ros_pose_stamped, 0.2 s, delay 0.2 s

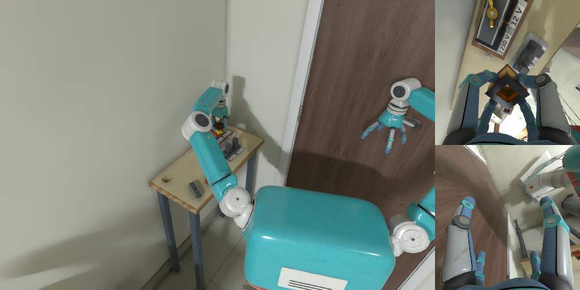R 416 -245 307, 0 0 -100, 0 100 0, 126, tips 0 -73 123, 72 0 123, 0 72 123, -72 0 123. L 547 437 169, -1 0 -100, 76 -65 -1, 41, tips 0 27 123, 28 0 123, 0 -28 123, -29 0 123. Base. Camera -582 185 986, 76 18 -63, 22 -97 0
right_pose: {position: {x: 0.4160, y: -0.2447, z: 0.3069}, orientation: {x: 0.000, y: -1.000, z: 0.000, w: 0.001}}
right_gripper: {position: 0.1261}
right_thumb: {thumb_x: 0.0000, thumb_y: -0.0726, thumb_z: 0.1232}
right_index: {index_x: 0.0724, index_y: 0.0000, index_z: 0.1233}
right_middle: {middle_x: 0.0000, middle_y: 0.0724, middle_z: 0.1233}
right_ring: {ring_x: -0.0724, ring_y: 0.0000, ring_z: 0.1233}
left_pose: {position: {x: 0.5466, y: 0.4368, z: 0.1685}, orientation: {x: -0.909, y: -0.416, z: 0.003, w: 0.002}}
left_gripper: {position: 0.0414}
left_thumb: {thumb_x: 0.0000, thumb_y: 0.0265, thumb_z: 0.1230}
left_index: {index_x: 0.0277, index_y: 0.0000, index_z: 0.1227}
left_middle: {middle_x: 0.0000, middle_y: -0.0283, middle_z: 0.1228}
left_ring: {ring_x: -0.0293, ring_y: 0.0000, ring_z: 0.1230}
base: {forward: 0.0000, left: 0.0000, turn_left: 0.000}

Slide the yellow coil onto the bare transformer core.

right_pose: {position: {x: 0.4158, y: -0.2452, z: 0.3070}, orientation: {x: 0.000, y: -1.000, z: 0.000, w: 0.001}}
left_pose: {position: {x: 0.6009, y: 0.3686, z: 0.1555}, orientation: {x: -0.856, y: -0.517, z: -0.003, w: 0.001}}
left_gripper: {position: 0.0268}
left_thumb: {thumb_x: 0.0000, thumb_y: 0.0013, thumb_z: 0.1095}
left_index: {index_x: -0.0058, index_y: 0.0000, index_z: 0.1039}
left_middle: {middle_x: 0.0000, middle_y: 0.0063, middle_z: 0.1030}
left_ring: {ring_x: 0.0062, ring_y: 0.0000, ring_z: 0.1033}
base: {forward: 0.0000, left: 0.0000, turn_left: 0.001}
